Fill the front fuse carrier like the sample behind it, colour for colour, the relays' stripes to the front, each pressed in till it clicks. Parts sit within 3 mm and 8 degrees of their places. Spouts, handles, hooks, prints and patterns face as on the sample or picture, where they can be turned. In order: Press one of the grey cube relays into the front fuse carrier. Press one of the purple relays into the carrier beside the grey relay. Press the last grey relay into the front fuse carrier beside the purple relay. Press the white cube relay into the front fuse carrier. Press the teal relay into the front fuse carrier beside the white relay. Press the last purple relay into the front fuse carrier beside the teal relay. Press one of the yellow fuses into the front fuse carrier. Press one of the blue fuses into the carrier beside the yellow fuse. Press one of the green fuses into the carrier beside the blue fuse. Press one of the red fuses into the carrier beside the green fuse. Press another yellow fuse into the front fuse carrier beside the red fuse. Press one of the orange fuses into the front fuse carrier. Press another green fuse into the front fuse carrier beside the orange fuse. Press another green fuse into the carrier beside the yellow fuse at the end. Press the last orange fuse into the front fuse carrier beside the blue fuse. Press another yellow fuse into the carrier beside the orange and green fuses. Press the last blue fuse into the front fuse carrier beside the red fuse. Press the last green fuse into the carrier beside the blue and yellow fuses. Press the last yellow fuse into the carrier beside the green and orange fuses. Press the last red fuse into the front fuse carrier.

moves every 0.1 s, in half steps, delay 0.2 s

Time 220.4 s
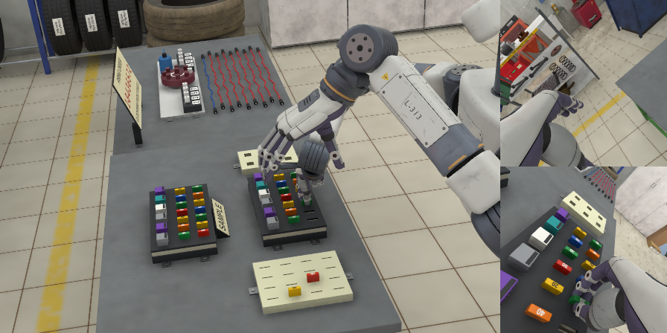C529 R517752652501600503491497600002t515538623i525555625m507556625r490543556l478542551e556681694 L511637497500600500600500503096t515512623i521394624m504394625r487393622l472396602e581639450

R501512501t502520492i497490496m499490496
R501508501t500499500i500499500m500499500
R499504501t500498500i500502500m500502500
R500496500t500497500i500504500m500504500
R500478500t500496500i500507500m500505500r500499502l500499501
R500462500t500496500i499506500m499505500r500497503l501498505
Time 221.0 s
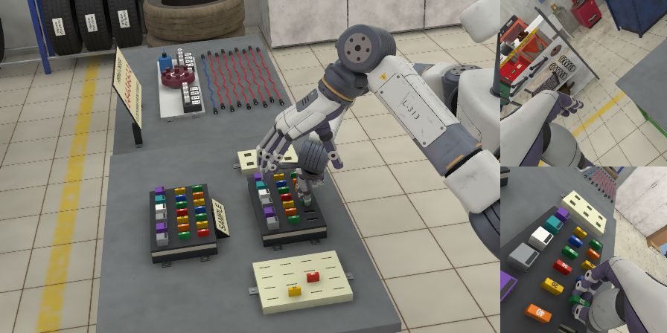C529 R517752652502600503490498600009t515534624i525558625m507559625r490543556l478542551e556681694 L510637498500600500600500503096t515512623i521394624m504394625r487393622l472396602e581639450

R500454494500494500500i499503500m499502500r500498506l500499504e500474503
R499460484500484500500t500499500r500499504l501498504
R494474460500460500500l500499504
R490490433500432500500r500500502l501499504
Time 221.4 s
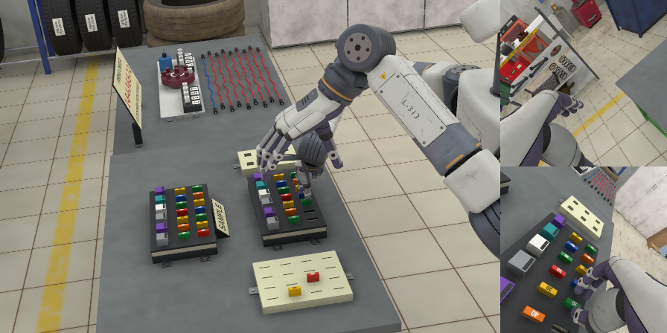C529 R517744651502600503486498599016t515531624i524563625m506562625r490540561l478540555e556677695 L510637498500600500600500503096t515512623i521394624m504394625r487393622l472396602e581638450

R486498409499406501500r500500502l500500503e480488480
R485500397497394500500r500500502e482484482
R485500391497386500500t500500501r500500502e487482487
R485500391497386500500r500500502e493488493
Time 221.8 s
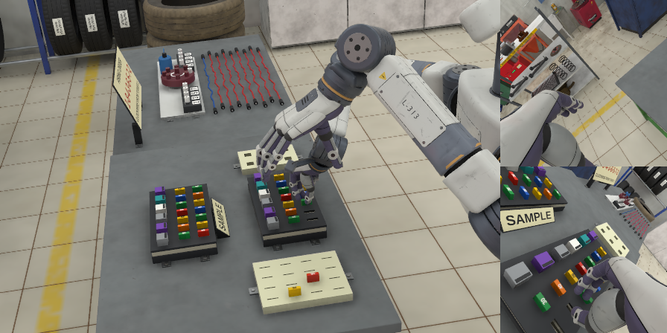C529 R515743635500600503435498576016t515531624i524562625m506562625r490540564l478539559e553674692 L510637498500600500600500503096t515512623i521394624m504394625r487393622l472396602e581638450

R485500388497384500500e493482493
R485502388497382500500e492482491
R482500388497382500500
R483500390497384500500
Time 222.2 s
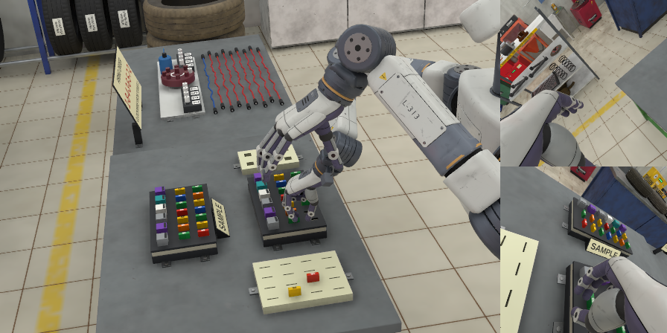C529 R511743611499600502400499498016t515531625i524562625m506562625r490540566l478539559e551671690 L510637498500600500600500503096t515512623i521394624m504394625r487393622l472396602e581638450

R483500390497384500500e475472469
R483500395499388499500e463456452
R485498411497408500500e459446436
R486498429496428499500e463444435
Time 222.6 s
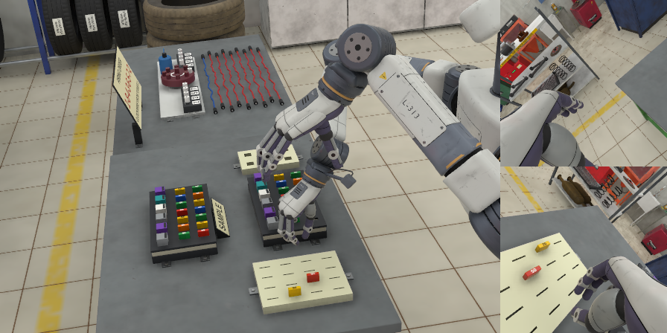C529 R509743590499600502430501429016t515531625i524562625m506562625r490540566l478539559e546665683 L510637498500600500600500503096t515512623i521394624m504394625r487393622l472396602e581638450

R489498443496442499500e471450439
R487496448497446500500e475480449
R487498448499446501500e478536466
R489500443500442500500e479584476
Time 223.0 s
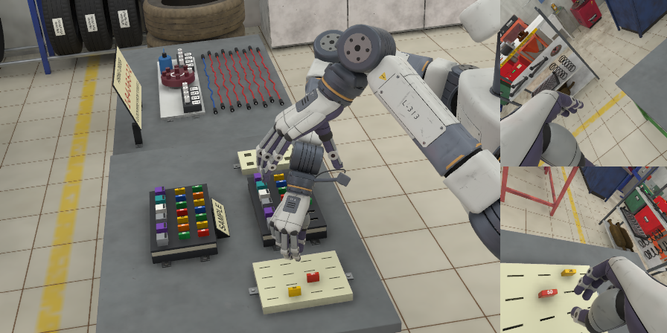C529 R507743578499600500464500407016t515531625i524562625m506562625r490540566l478539559e539657671 L510637497500600500600500503096t515512623i521394624m504394625r487393622l472396602e581639450

R490502442500438500500e480610469 Le500500500
R492506446500440500500e483602460
R495516455500450500500e483574449
R497530466500464500500e487550453
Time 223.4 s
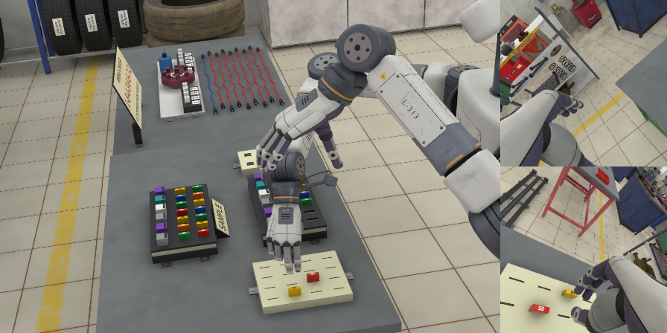C529 R505743569500600500498500400016t515531625i524562625m506562625r490540566l478539559e535674665 L510637498500600500600500503096t515512623i521394624m504394625r487393622l472396602e581638450

R499548482e496538473
R500554494499494501500e500532486
R500548503
R500530503
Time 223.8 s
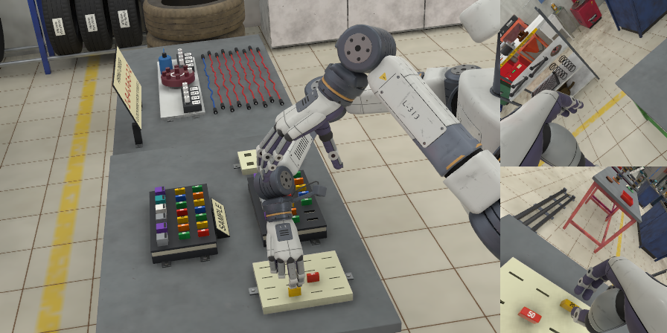C529 R505752564500600500514500401016t515531625i524562625m506562625r490540566l478539559e533683658 L510637497500600500600500503096t515512623i521394624m504394625r487393622l472396602e581638450

R500514500500500500500
hold
hold
hold
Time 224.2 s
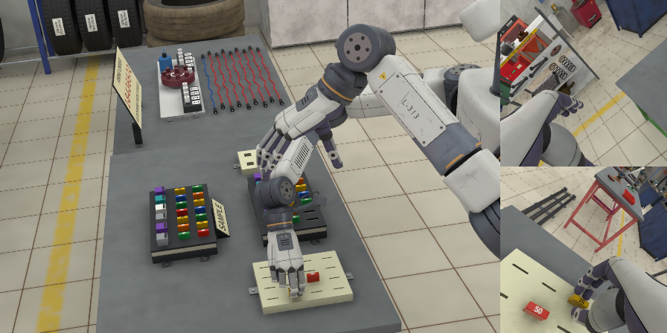C529 R505755564500600500514500401016t515531625i524562625m506562625r490540566l478539559e534685657 L510637497500600500600500503096t515512623i521394624m504394625r487393622l472396602e581638450

Rt500506500i500495500m500496500
hold
Rt500506500i499494500m500495500
Rt500506500i499494500m500495500
Rt500502499i500499500m499500500
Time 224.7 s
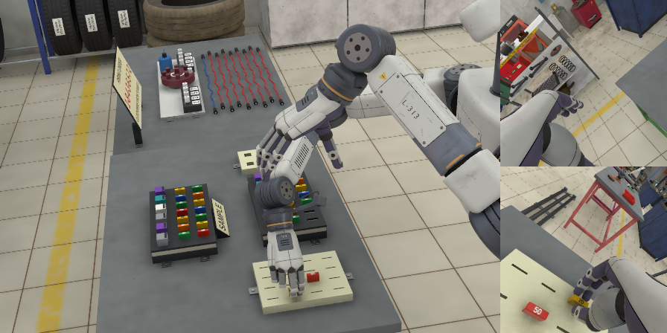C529 R505755564500600500514500401008t515536625i524558626m506559625r490540566l478539559e534685657 L510637498500600500600500503096t515512623i521394624m504394625r487393622l472396602e581638450

Rt501508497i499497498m500498498
Rt502514494i499495497m500495497r500500497l501500497
Rt502517494i498492497m500493497
R500498500m499493497r500500497
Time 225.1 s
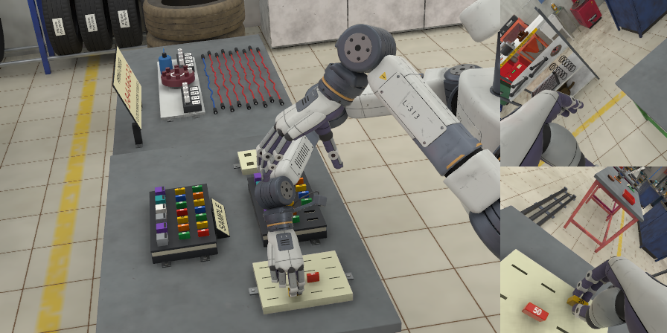C529 R505755564500600500514500401005t515537625i524557626m506558625r490540565l478539559e534685657 L510637498500600500600500503096t515512623i521394624m504394625r487393622l472396602e581638450

R500480500r500500497l501501497
R501458501
R500434508i499491497r500500497l500500498
R503424520r500500497l500500498e503458525
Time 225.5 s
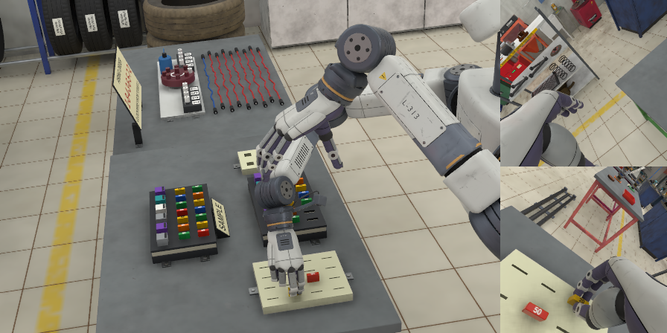C529 R505751564500600500514500401004t515538624i523557626m506558625r490540561l479540555e534683658 L510637498500600500600500503096t515512623i521394624m504394625r487393622l472396602e581638450

R508436551e514456551
R518458586
R522480622i498492497r499501498l500501498
R524492637499500499500
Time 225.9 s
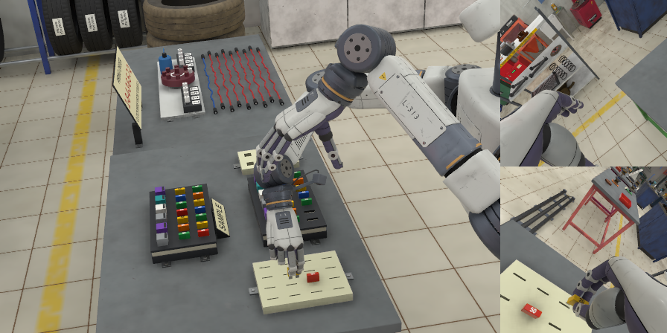C529 R506740570499600500514500401004t515538624i524557626m506558625r491540558l479540553e537676668 L510638497500600500600500503096t515512623i521394624m504394625r487393622l472396602e581639450

R525500644e576502611
R528502644499502499500r500502499l500501499e584496605
R526500643e589492595
R526500643e593496585
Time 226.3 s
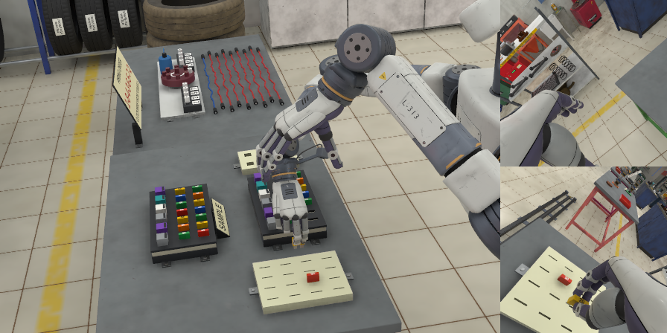C529 R511738601499600499514499401004t515538624i524557626m506558625r490541556l478541551e551676690 L510637498500600500600500503096t515512623i521394624m504394625r487393622l472396602e581638450

R525500642e592496572
R526502640e596498565
R522506622500500500500e578496547
R518510598
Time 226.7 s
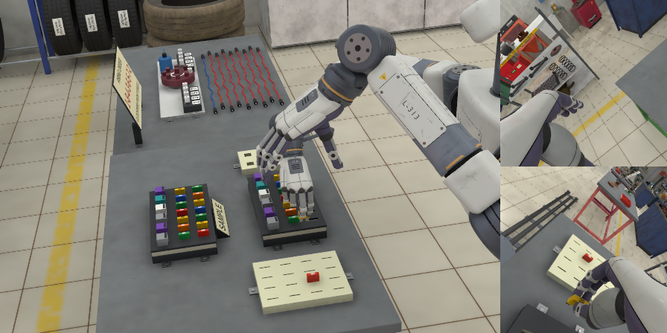C529 R516738629500600498513498401004t515538624i524557626m506558625r490543556l478542551e570675705 L510637498500600500600500503096t515512623i521394624m504394625r487393622l472396602e581639450

R511526559
R504540527
R500544508
R499536501
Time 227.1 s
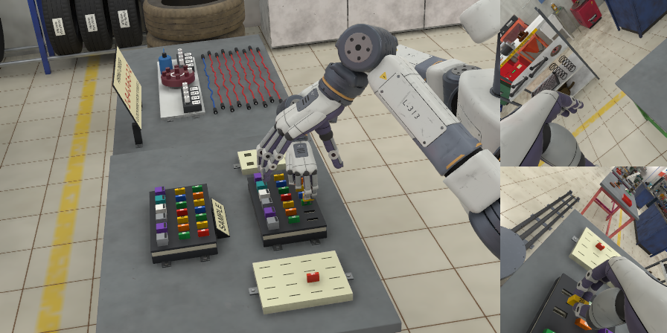C529 R519742642499600498513498401004t515538624i524557626m506558625r490543556l478542551e578676710 L510637498500600500600500503096t515512623i521394624m504394625r487393622l472396602e581639450

R500520500
hold
hold
hold
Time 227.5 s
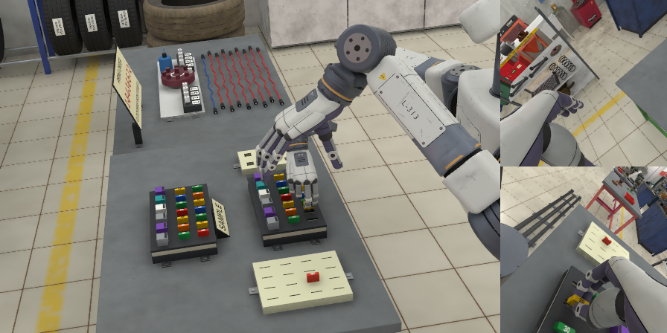C529 R519748643500600498513498401004t515538624i524557626m506558625r490543556l478542551e578677709 L510637498500600500600500503096t515512623i521394624m504394625r487393622l472396602e581639450

hold
R499500501496504499500
R500502503494508497500
R500506503496508499500
R500508500
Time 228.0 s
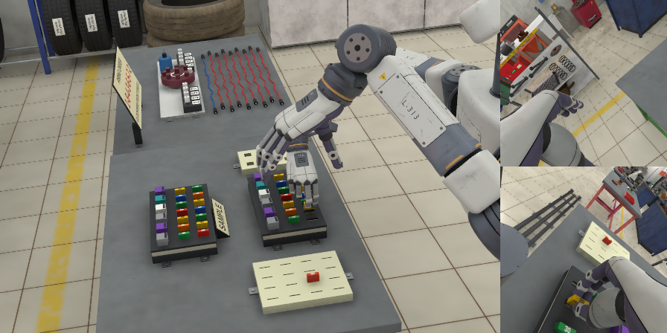C529 R519748643500600496511496401004t515538624i524557626m506558625r490543556l478542551e578678710 L510637498500600500600500503096t515512623i521394624m504394625r487393622l472396602e581639450

R500510500t501514495m500492497
R500510500
R500508500
hold
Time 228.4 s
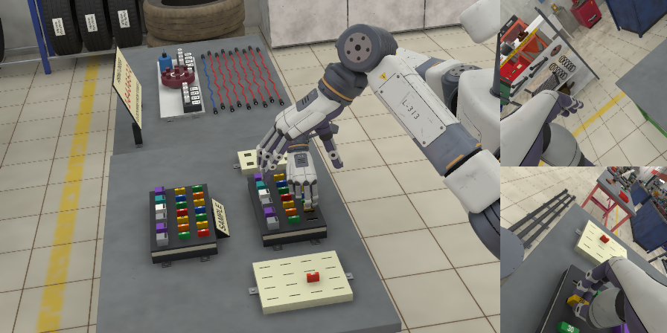C529 R519749643500600496509496400004t515538624i524557625m506558625r490543556l478542551e579678710 L510637498500600500600500503096t515512623i521394624m504394625r487393622l472396602e581639450

hold
hold
R501512501t502519493i498490496m499491495l500500501
R501520501t504531485i497484493m499485492r500500501
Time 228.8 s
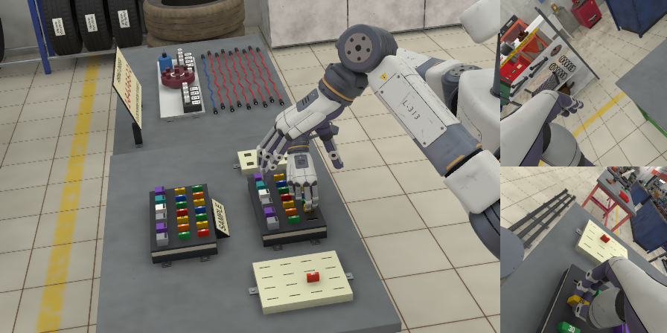C529 R519750643500600496509496400004t515538624i524556625m507557625r490543556l478542551e578678710 L510637498500600500600500503096t515512623i521394624m504394625r487393622l472396602e581639450

R501526504t506538479i496480490m498482489
R501528504
R501528504t505538479r500501499
Rt506538479i499480491m496482491
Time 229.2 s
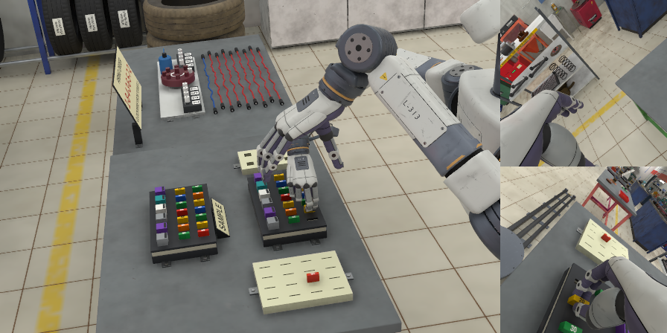C529 R519751643500600495509495400002t515539624i521556625m509556624r490542557l478542551e578679710 L510637497500600500600500503096t515512623i521394624m504394625r487393622l472396602e581639450

Rt507539478i500480491l500500499
hold
hold
R504514504t502521491i497490496m497491496
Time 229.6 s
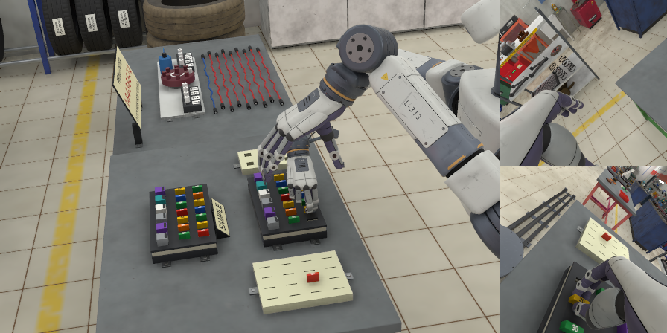C529 R518752643499600495509495400002t516539624i526556625m510557624r490543556l478542551e578679710 L510637497500600500600500503096t515512623i521394624m504394625r487393622l472396602e581639450

R501508501t500499500i501500500m500499500l500500501
R500504500t500498500i501502500m500502500
R500496500t500496500i501504500m501504500
R499480501t500494500i500505500m500505500r500499502l500500501
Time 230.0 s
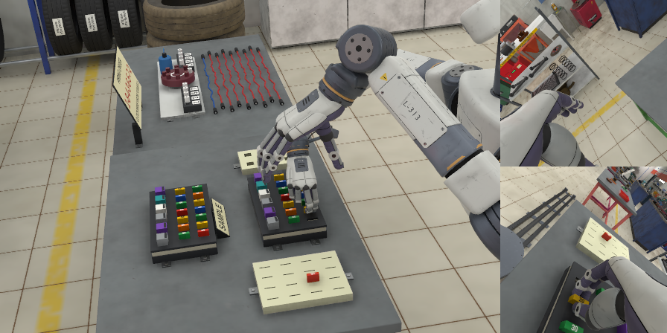C529 R518752643500600496509496400007t516537624i527558625m510559625r490543556l477542551e578679709 L510637497500600500600500503096t515512623i521394624m504394625r487393622l472396602e581639450

R499462499i498504500m498505500r500496504l501497503
R499454493m497501500r500499505l501499503
R501458482t499499500i498501500m497499501r500499503l502498504e497482500
R497474452500498500500i499500500r500500502l501499505e475486489
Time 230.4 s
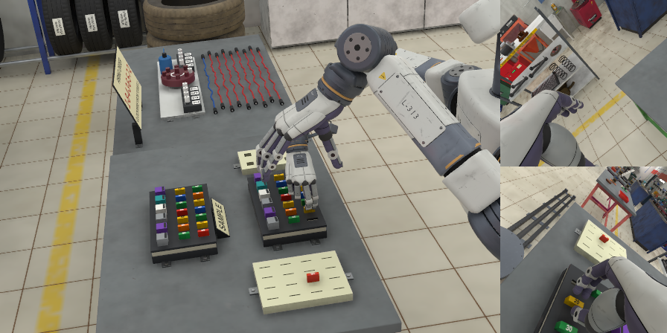C529 R518746643500600496509496400016t516531624i525562625m508563625r490541560l478540554e579678710 L510637498500600500600500503096t515512623i521394624m504394625r487393622l472396602e581639450

R497490418r500500502
R495500387503498500500r500500502l500500503
R495500370503496500500r500500502
R493500360503496500500r500500502e413502440
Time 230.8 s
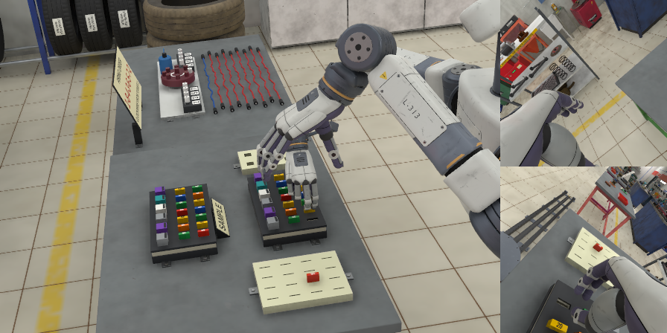C529 R518743625500600497510497401016t515531624i524562625m506562625r490541563l479539559e571677706 L510637498500600500600500503096t515512623i521394624m504394625r487393622l472396602e581638450

R495500359503496500500r500500502e410500429
R496500360e411498419
R496500363501498501500r500499502e415500409
R496500368501498501500e423500405
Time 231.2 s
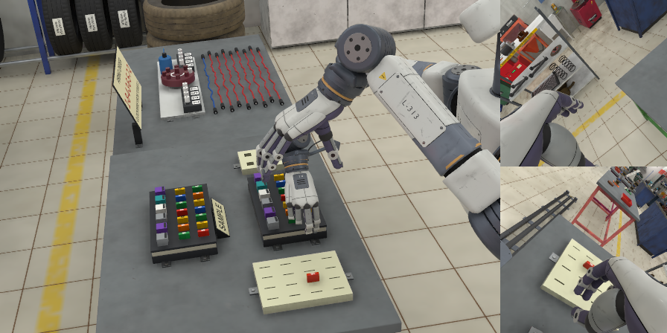C529 R517743601501600499513499401016t515531624i524562625m506562626r490541565l479539560e553677692 L510637498500600500600500503096t515512623i521394624m504394625r487393622l472396602e581638450

R495502381501498501500e435502409
R497512415e456508431
R497524452499498501500e478510460
R500542483
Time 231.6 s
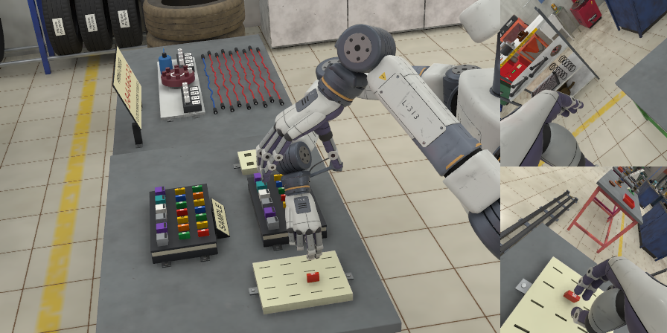C529 R516744577500600500514500401016t515531624i524562625m506562626r490540566l479539560e540677675 L510637497500600500600500503096t515512623i521394624m504394625r487393622l472396602e581638450

R501554496
R500550500
R500536500
R500518500
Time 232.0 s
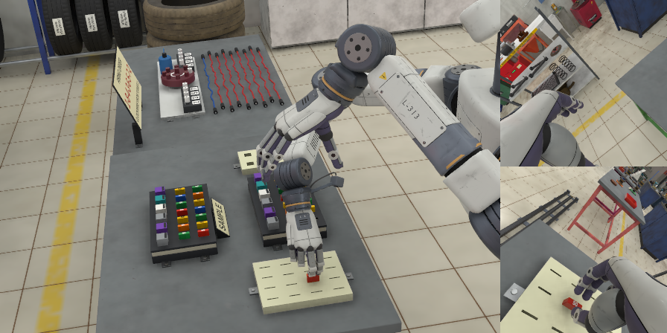C529 R516754576500600500515500401016t515531624i524562625m506562626r490540566l479539560e539682672 L510637498500600500600500503096t515512623i521394624m504394625r487393622l472396602e581638450

hold
hold
hold
hold
Rt500504500i499495500m500495500
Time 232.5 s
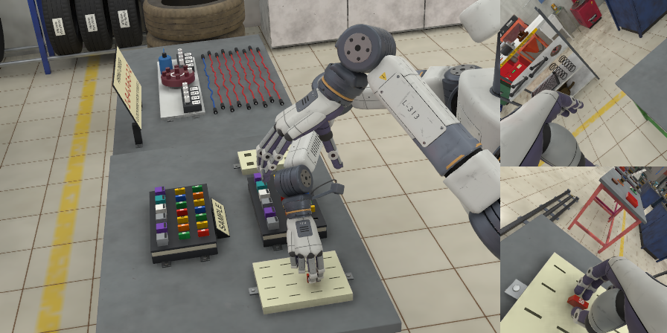C529 R516755576500600499515499401016t515531624i524562625m506562626r490540566l479539560e539684672 L510637498500600500600500503096t515512623i521394624m504394625r487393622l472396602e581638450

hold
Rt500504500i500495500m500494500
Rt500504500i500495500m500494500
Rt500500501i500495500m500494500
Rt500502499i500498499m500498498
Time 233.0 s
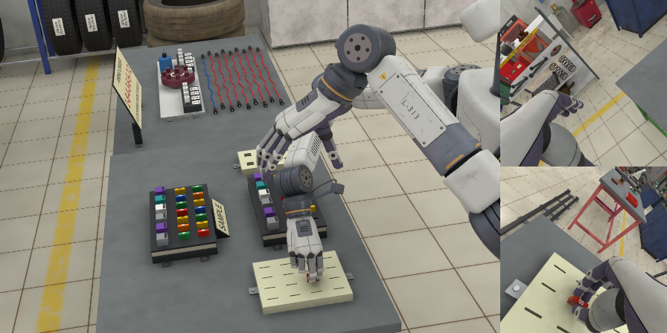C529 R516755576500600499515500401007t515534624i524557626m506557626r490540566l479539560e539684672 L510637498500600500600500503096t515512623i521394624m504394625r487393622l472396602e581638450

R500502500t501510496i499497498m499497497r500501498l500500499
Rt502517494i499496498m499495497r500500497l501500497
R500490500t502517494i498494497m499493496
R500470500t502515495i498493497m500492496r500500497l501501497
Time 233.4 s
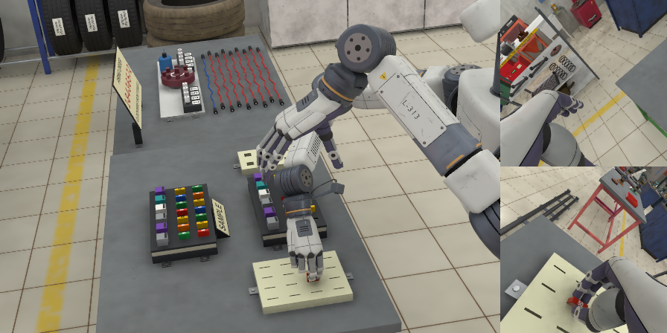C529 R516755576500600500515500401005t515535624i524555625m506555625r490540565l479539559e539684672 L510637498500600500600500503096t515512623i521394624m504394625r487393622l472396602e581638450

R500448503r500500497l501500497
R499432507t501514495r500500497l500500498e501458513
R501432527r500500497l500500498e511458528
R503444557
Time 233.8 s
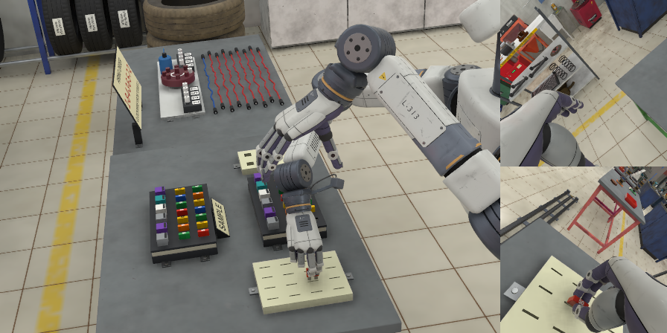C529 R516746576500600499515499401004t515536624i523556625m507555625r491540561l479539555e540679673 L510637498500600500600500503096t515512623i521394624m504394625r487393622l472396602e581638450

R507466589r499501497l500501498
R508484616499502499500
R511498630e579496594
R511502636r500501499l500501499
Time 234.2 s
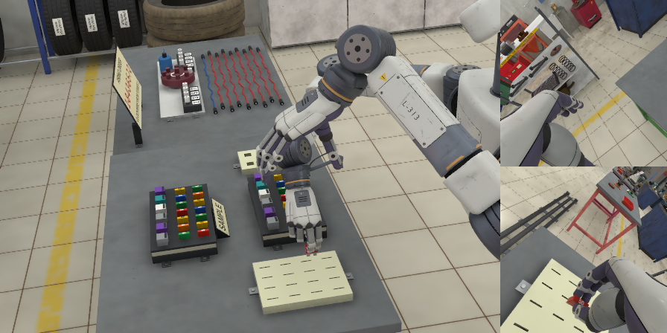C529 R517738592500600499514499401004t515536624i523556625m507555625r490540558l479540552e548675687 L510637497500600500600500503096t515512623i521394624m504394625r487393622l472396602e581639450

R509500634500502500500
R509500632
R508504619r500501499l500501499
R508512599499500499500
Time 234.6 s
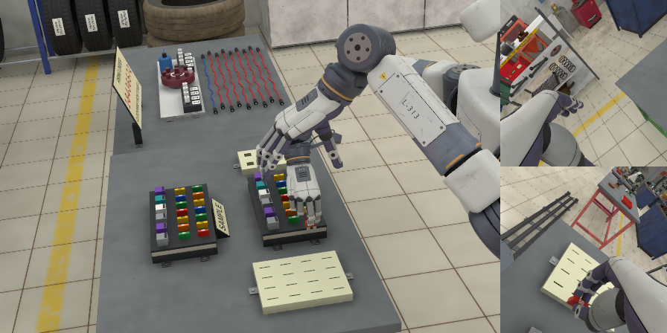C529 R519738615500600498513498401004t515536624i523556625m507555625r490541557l478541552e565675703 L510637498500600500600500503096t515512623i521394624m504394625r487393622l472396602e581639450

R504522566e540502523
R501536535e513500507
R500542511e499506499
R499536501
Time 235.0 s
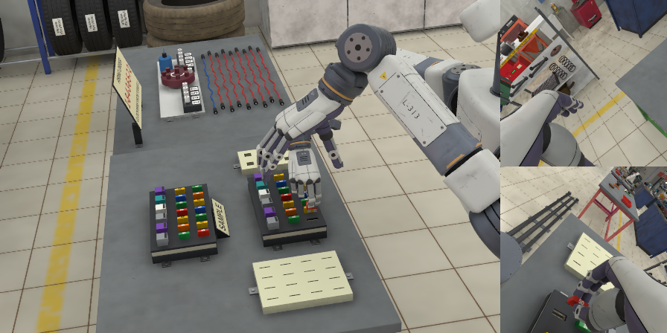C529 R520741633500600497513497401004t515536624i523556625m507555625r490542556l478542551e574676708 L510637498500600500600500503096t515512623i521394624m504394625r487393622l472396602e581639450

R500524500
hold
hold
hold
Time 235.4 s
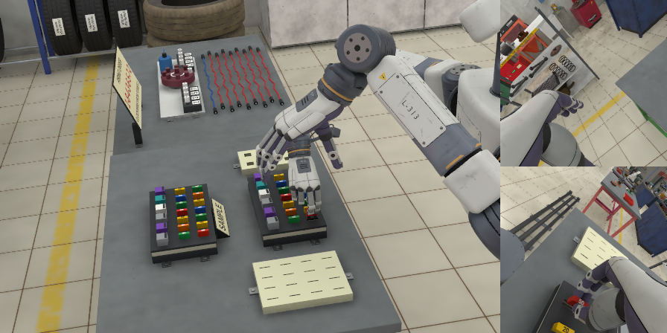C529 R520748633500600498513498401004t515536624i523556625m507555625r490542556l478542551e574677707 L510637498500600500600500503096t515512623i521394624m504394625r487393622l472396602e581638450

hold
hold
R501502499503496503500
R500502497506494503500
R500504497504494501500
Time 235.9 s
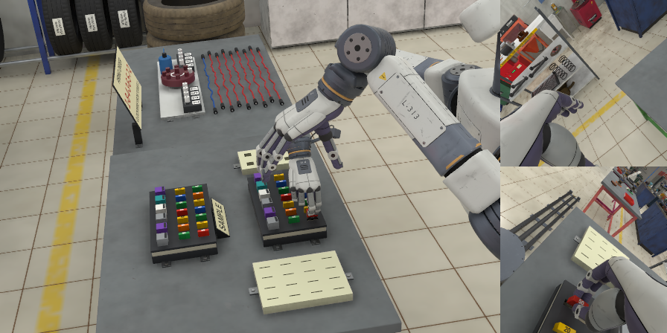C529 R520748633500600498513498401004t515536624i523556625m507555625r490542556l478542551e573677707 L510637498500600500600500503096t515512623i521394624m504394625r487393622l472396602e581638450

R500508500
R501512501
R500510500
R500506500
